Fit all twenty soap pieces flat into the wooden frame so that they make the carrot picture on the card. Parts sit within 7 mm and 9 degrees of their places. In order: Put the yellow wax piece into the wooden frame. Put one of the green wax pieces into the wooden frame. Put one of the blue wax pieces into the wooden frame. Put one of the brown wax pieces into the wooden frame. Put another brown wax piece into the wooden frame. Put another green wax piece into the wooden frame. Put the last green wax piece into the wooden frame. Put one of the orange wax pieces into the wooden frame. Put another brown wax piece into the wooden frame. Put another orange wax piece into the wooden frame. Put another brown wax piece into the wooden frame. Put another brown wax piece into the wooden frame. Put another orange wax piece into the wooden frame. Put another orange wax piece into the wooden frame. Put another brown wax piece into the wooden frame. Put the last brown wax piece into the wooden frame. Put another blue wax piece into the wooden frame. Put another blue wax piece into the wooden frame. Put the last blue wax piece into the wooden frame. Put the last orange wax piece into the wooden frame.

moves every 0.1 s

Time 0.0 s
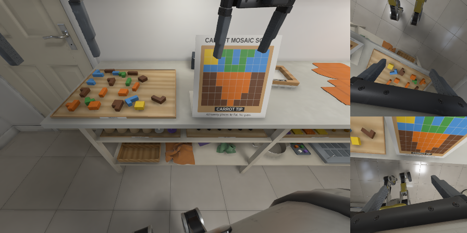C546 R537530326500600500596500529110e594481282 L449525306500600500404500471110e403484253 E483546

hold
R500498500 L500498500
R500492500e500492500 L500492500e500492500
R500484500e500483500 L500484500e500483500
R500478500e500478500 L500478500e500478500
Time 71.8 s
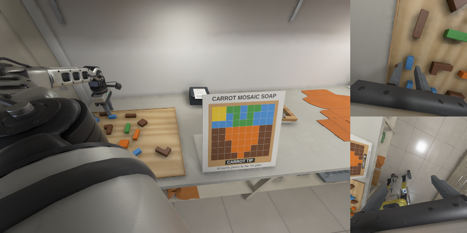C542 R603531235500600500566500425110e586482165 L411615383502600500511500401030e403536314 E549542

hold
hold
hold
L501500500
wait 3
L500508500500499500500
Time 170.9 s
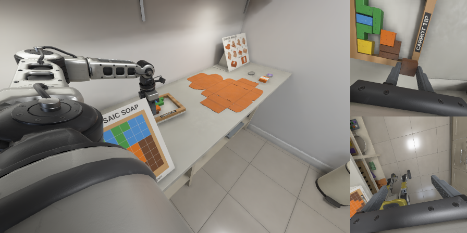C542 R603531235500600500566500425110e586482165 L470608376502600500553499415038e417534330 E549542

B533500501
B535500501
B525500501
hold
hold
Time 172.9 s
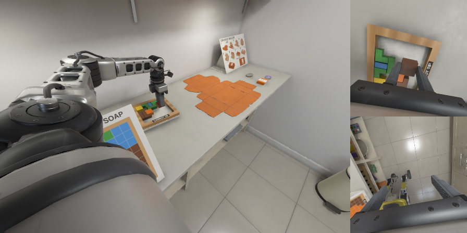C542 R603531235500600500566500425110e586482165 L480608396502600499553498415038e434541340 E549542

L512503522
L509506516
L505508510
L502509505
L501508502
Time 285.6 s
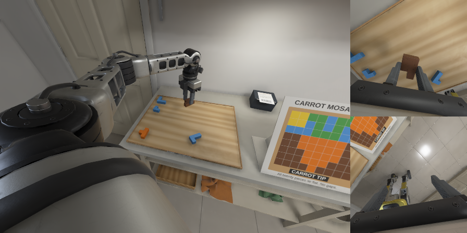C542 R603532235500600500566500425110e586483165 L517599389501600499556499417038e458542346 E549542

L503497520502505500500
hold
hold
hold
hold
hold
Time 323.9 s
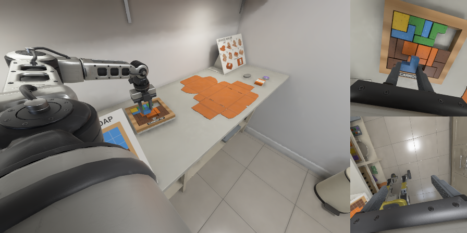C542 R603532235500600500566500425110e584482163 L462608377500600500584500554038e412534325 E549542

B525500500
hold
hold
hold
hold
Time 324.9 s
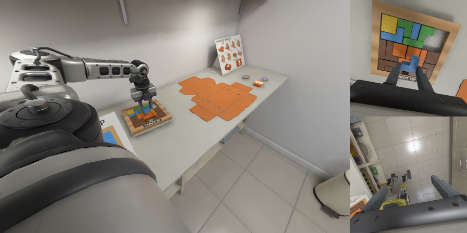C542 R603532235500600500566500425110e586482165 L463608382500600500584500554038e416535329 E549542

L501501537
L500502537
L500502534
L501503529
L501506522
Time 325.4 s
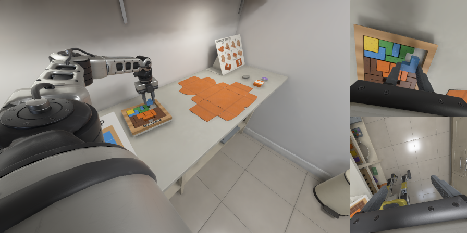C542 R603532235500600500566500425110e586482165 L463610400500600500584500554038e428538337 E549542

L500508515
L499509508
L500509503
L500506500
hold
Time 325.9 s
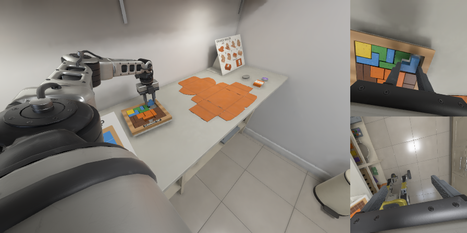C542 R603532235500600500566500425110e586482165 L463614403500600500584500554038e433540340 E549542

hold
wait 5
L499500499
hold
L500500500
hold
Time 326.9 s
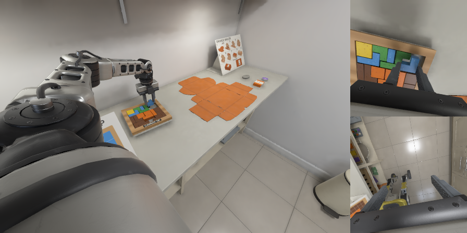C542 R603532235500600500566500425110e586482165 L463614402500600501584500554038e433539340 E549542

hold
L501502501
L501503501
hold
L500502500
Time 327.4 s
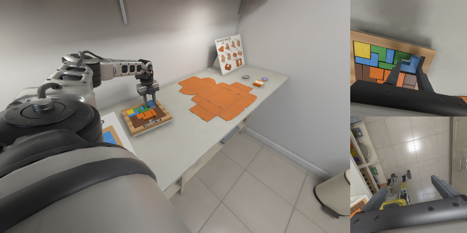C542 R603532235500600500566500425110e586482165 L463615403500600500584500554038e433540340 E549542

L500503500
L500505500
L500505500
L500505501
L499505501
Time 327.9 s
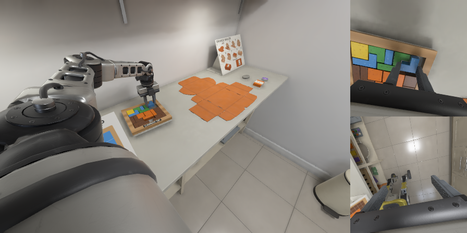C542 R603532235500600500566500425110e586482165 L463617403500600500584500554038e434541340 E549542

L499506500
L499504500
hold
hold
L500500500500500500510
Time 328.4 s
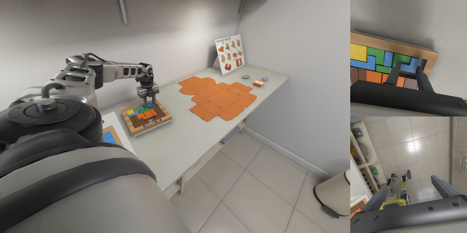C542 R603532235500600500566500425110e586482165 L463619403500600500584500554038e434541340 E549542

L500500500500500500506
hold
hold
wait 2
L500485499500505500486
L498469498500511500500
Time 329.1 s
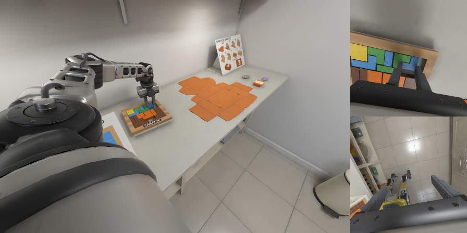C542 R603532235500600500566500425110e586482165 L463616403500600500586500551030e434540340 E549542

L493458494500521500500
L488455489500530500500
L481461484500536500500
L475469480499539501500
L471478477499540501500
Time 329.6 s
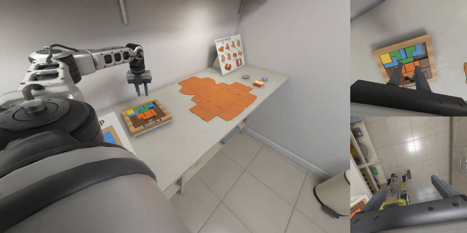C542 R603532235500600500566500425110e586482165 L455595396500600501600500497030e420535332 E549542

L470485476499540500500
L469491475499540500500e471498473
L469495474500540500500e473500473
L467498473500540500500e474500470
L466501472499539500500e477499469
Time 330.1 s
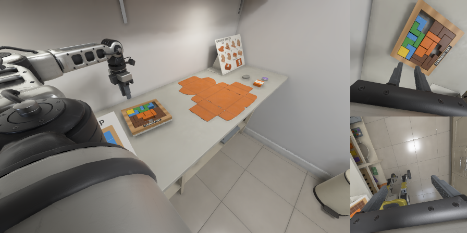C542 R603532235500600500566500425110e586482165 L438590382500600501571501430030e405533317 E549542

L464504471499538501500e478498466
L463505470499536500500e480497464
L467505473499529500500e484498468
L473505478500521500500e488501473
L485503488500511500500
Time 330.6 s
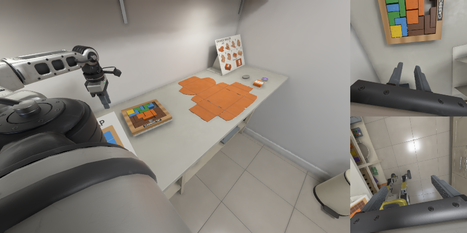C542 R603532235500600500566500425110e586482165 L420593368500600501521501402030e395533300 E549542

hold
hold
L500500501
hold
B495500500
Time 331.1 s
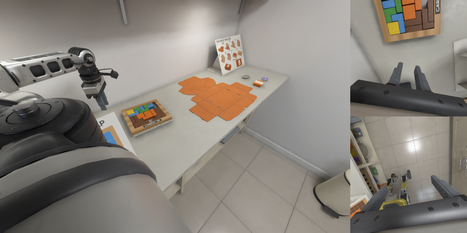C542 R603532235500600500566500425110e586483165 L418593367500600501518500402030e395533298 E549542

B483500500
L499500499 B467500500
B455500500
B451500500
B455500500
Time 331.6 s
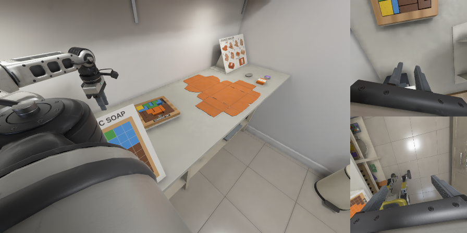C542 R603532235500600500566500425110e584482163 L418593367500600500518500402030e393533297 E549542

B467500500
B484500500
B494500505
B492500517
B482499532
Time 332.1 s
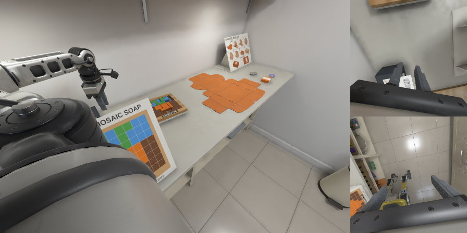C542 R603532235500600500566500425110e585482164 L418593367500600500518500402030e394533298 E549542

L496500498 B471499545
R497498499 B463498555
L498500499 B457498564
B454497570
R499500500 B453497573
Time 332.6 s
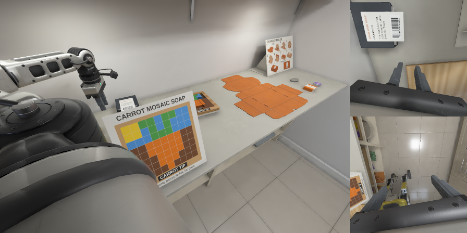C542 R603532235500600500566500425110e586482165 L418593367500600500518500402030e395533298 E549542

B453497573
B455497570
B459497564
B464498555
R502501499 B471499545
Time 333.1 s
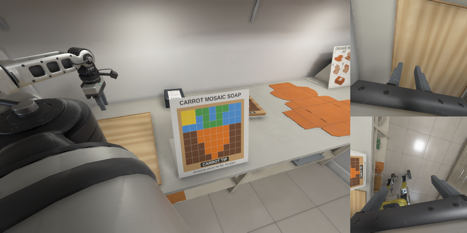C542 R603532236500600500566500425110e586482166 L418593367500600501518501402030e395533298 E549542

B480499532
L502500501 B489500518
hold
R501500500 L503500501
hold
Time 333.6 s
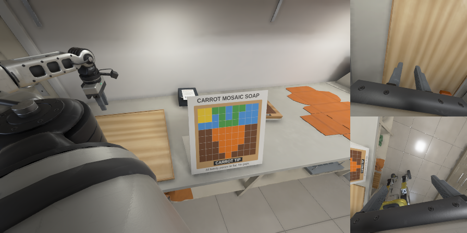C542 R603532235500600500566500425110e586482165 L419593367500600501518501402030e395533298 E549542

R500500499
hold
hold
hold
L488505499
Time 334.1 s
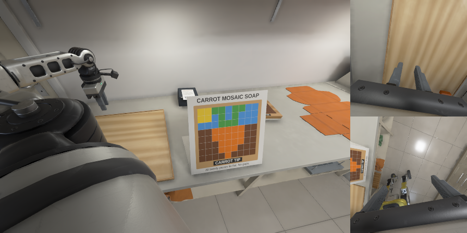C542 R603532235500600500566500425110e586483165 L418593367500600501518501402030e395533298 E549542

L473510498
L459515497
L450518496e496505490
L446520496500501500500e497507492
Re500500500 L446521496e499508496
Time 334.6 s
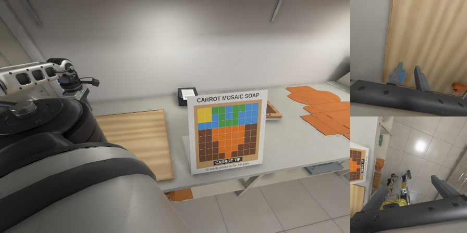C542 R603532235500600500566500425110e586482165 L394602365500600500517500402030e393534294 E549542

L447522496e500508502
Re500499500 L450523497e502511506
L461522498
L476520499
L489513500
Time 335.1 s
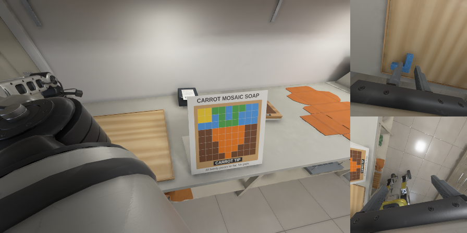C542 R603532235500600500566500425110e586482165 L373614364501600500517500401030e395540297 E549542

L497504500
hold
hold
L500500500
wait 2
L501500501
hold
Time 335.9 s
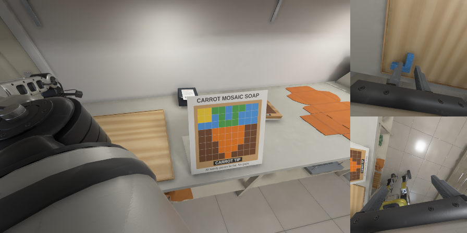C542 R603532235500600500566500425110e586482165 L373614364500600500517500401030e395540297 E549542

hold
hold
L499509499500501500500
L499517499
L499519500
L500515500
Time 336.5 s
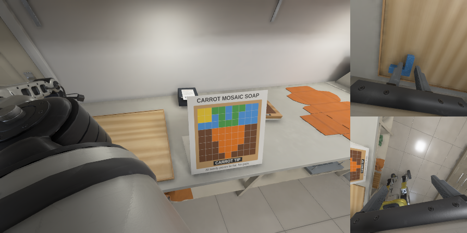C542 R603532235500600500566500425110e586482165 L373619364500600500516500401030e396543299 E549542

L500508500
hold
L500500500
hold
L500500500500500500470
hold
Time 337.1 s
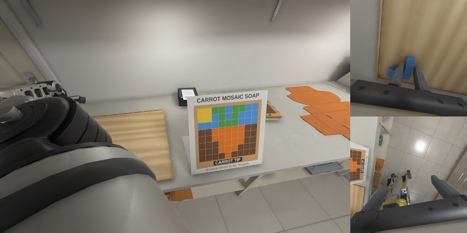C542 R603532235500600500566500425110e586482165 L373622364500600500516500401018e396544299 E549542

hold
hold
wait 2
L501484500500499500500
L504468500500495500500e495487492
L520463502500486500500e495484488
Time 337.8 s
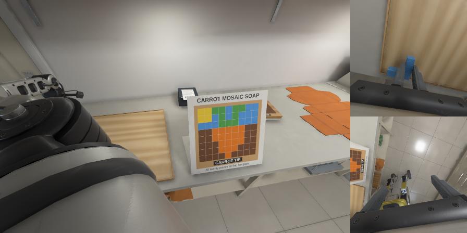C542 R603532235500600500566500425110e586483165 L374614364500600501522501403018e395541297 E549542

L539466506500477500500e496485491
L550478508500470500500
L555491509500466500500
L555498509500464499500
L554501509500463499500e505500512
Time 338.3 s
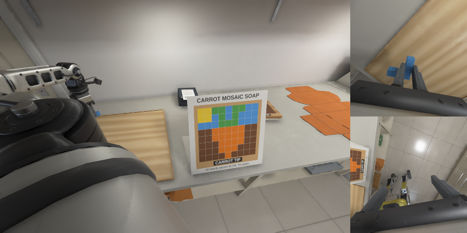C542 R603532235500600500566500425110e586482165 L402606368499600500573501432018e395534297 E549542

L553502508500462499500e506503516
L552502508500461499500e507501517
L552502508500461499500e509500520
L552502508500462500500e512501524
L553502508500462500500e514501526
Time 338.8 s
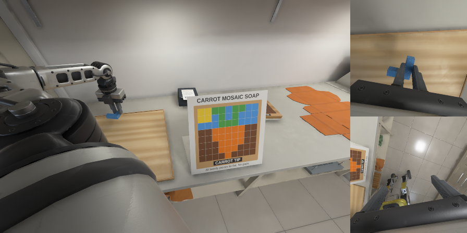C542 R603532235500600500566500425110e586483165 L430607372499600500600501496018e399535308 E549542

L555502509500463499500e517501528
L557502509500465499500
L557502509500468500500
L550502508500475500500
L539501506500483500500
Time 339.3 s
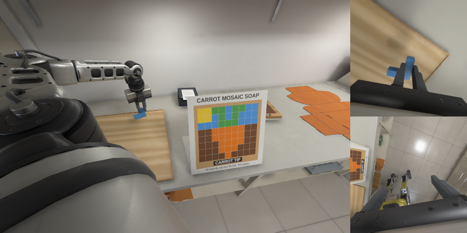C542 R603532235500600500566500425110e586482165 L457608377500600500588500547018e411535324 E549542

L521501503500491499500
L506500501
hold
hold
L500500500 B501500499
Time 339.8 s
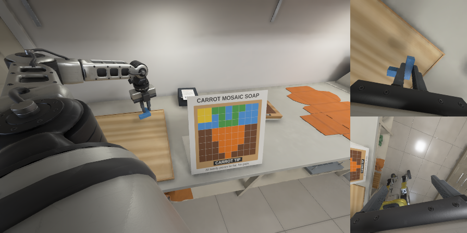C542 R603532235500600500566500425110e586482165 L463608377500600500584499554018e414535327 E549542

B505500493
B513500480
L502500500 B522499466
R502501500 B530499453
L503500501500501501500 B537498443
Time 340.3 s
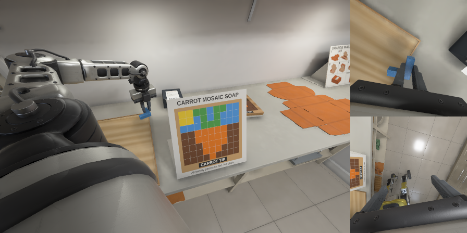C542 R603532235500600500566500425110e586483166 L463608377500600500584499553018e410535324 E549542

B542498434
B545497429
B547497427
R501500499 B547497427
B544497430
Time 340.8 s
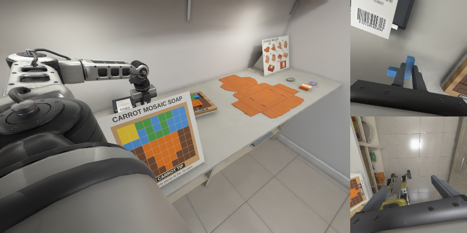C542 R603532235500600500566500425110e586483165 L463608377500600500585500553018e410535323 E549542

B540497437
B534498446
B527499457
B519499470
R498499500 L498500499 B510500484
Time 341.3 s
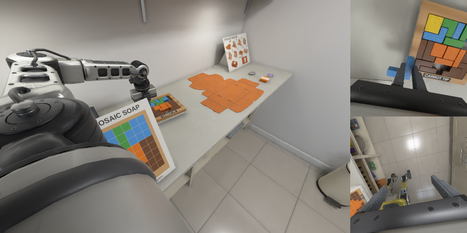C542 R603532235500600500566500425110e586483165 L463608377500600500585500553018e413535326 E549542

R498500501 L497499499 B507500495
B515500500
R500500501 L500500500500499500500 B531500501
B545500500
B553500500
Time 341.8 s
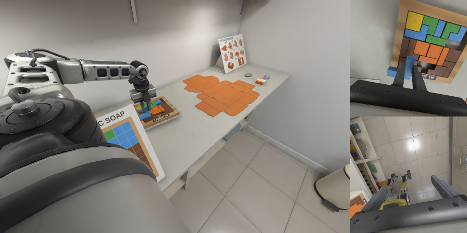C542 R603532235500600500566500425110e586482165 L463608377500600501584500554018e414535327 E549542

B555500500
B549500500
B538500499
B522500499
hold
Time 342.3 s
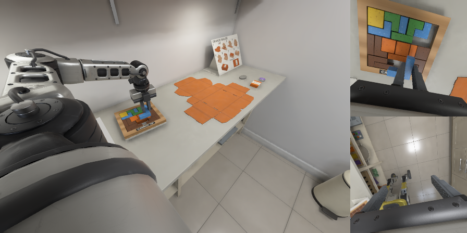C542 R603532235500600500566500425110e585482164 L462608377499600500584500554018e413535326 E549542

hold
hold
hold
hold
hold
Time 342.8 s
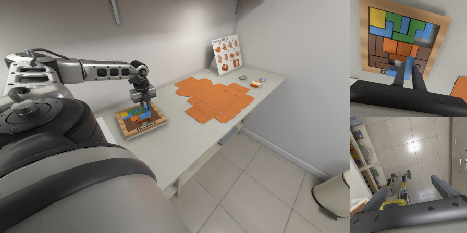C542 R603532235500600500566500425110e586482165 L463608377500600500584500554018e414535327 E549542

hold
L499500514
L499501529
L499501537
L498502537
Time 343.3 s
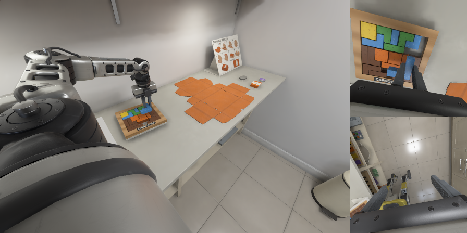C542 R603532235500600500566500425110e586482165 L462609389500600500584500554018e420536332 E549542

L498502533
L499503529
L499506522
L499508515
L499509508
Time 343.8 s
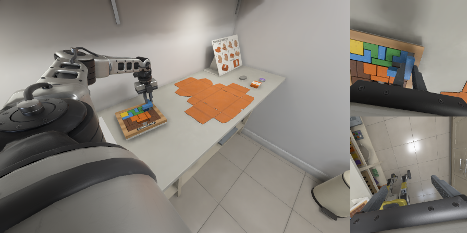C542 R603532235500600500566500425110e586482165 L461612402500600500584500554018e431537339 E549542

L500508502
L500505500
hold
hold
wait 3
L499500499
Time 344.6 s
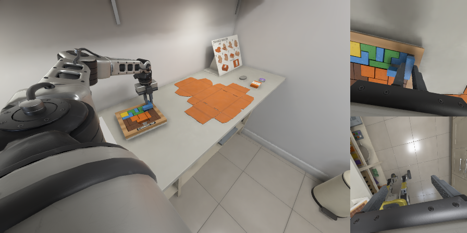C542 R603532235500600500566500425110e586482165 L461614402500600500584500554018e432538339 E549542

hold
hold
hold
L501501500
L501502501
L501503501
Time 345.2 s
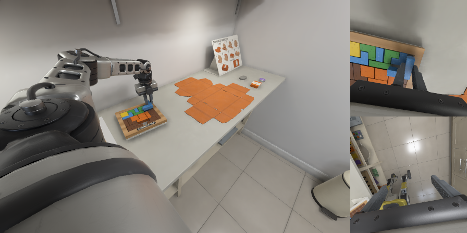C542 R603532235500600500566500425110e586482165 L462614402500600500584500554018e432538339 E549542

L500503501
L500503500
L500503500
L500504500
L500505500
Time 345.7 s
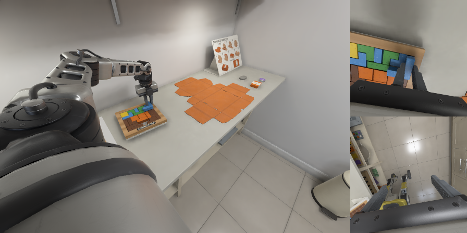C542 R603532235500600500566500425110e586482165 L461616402500600500584500554018e433538340 E549542

L500506500
L501506500
L501505500
hold
hold
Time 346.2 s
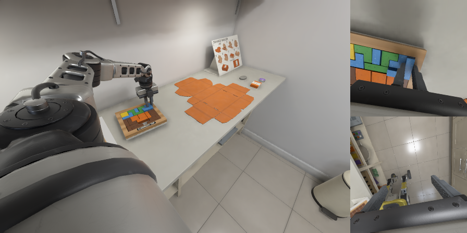C542 R603532235500600500566500425110e586482165 L461618402500600500584500554018e433539340 E549542

L500500501500500500510
L500500501500500500507
hold
hold
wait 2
L500499499500501500540
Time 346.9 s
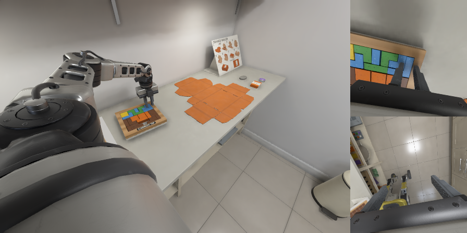C542 R603532235500600500566500425110e586482165 L462618402500600500584500554025e434539340 E549542

L500490497500507500540
L500482494500515500540
L501482490500527500500
L501486486500537500500
L501489485500542500500
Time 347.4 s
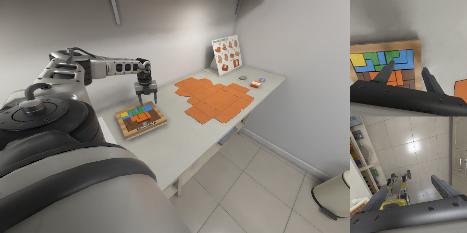C542 R603532235500600500566500425110e586482165 L462611398500600501598500518070e427537337 E549542

L501491485499543500500
L501493485499543500500
L501494486500543500500
L500494486500543501500
L500494486500544501500
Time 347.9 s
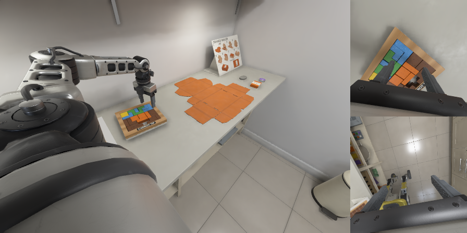C542 R603532235500600500566500425110e586482165 L462608391500600501585501448070e421536333 E549542

L501494486499544500500
L500494485499543500500
L501493484500543500500
L501493483500541500500
Re500500500 L501494483499535500500e491502492
